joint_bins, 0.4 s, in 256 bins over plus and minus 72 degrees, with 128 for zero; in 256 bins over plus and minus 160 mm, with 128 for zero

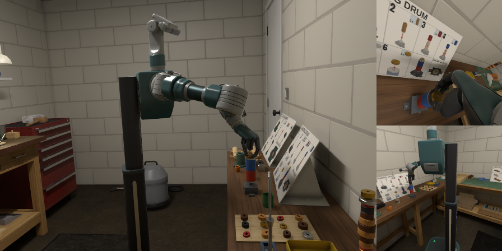R joints 75 57 -99 131 41 -102 130, 421 -211 179, 0 3 -100, 59 -81 -2, 21, tips 15 27 124, 24 64 126, 5 63 125, -10 43 56, -22 42 51. Torso joints 799. Base. Camera -111 -1448 515, 20 97 -14, 98 -21 -5

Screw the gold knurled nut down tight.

130 116 131 110 160 113 176 54 124 114 132 129 137 130 127 134 130 128 128 128 128 128 128 128 128 128 128
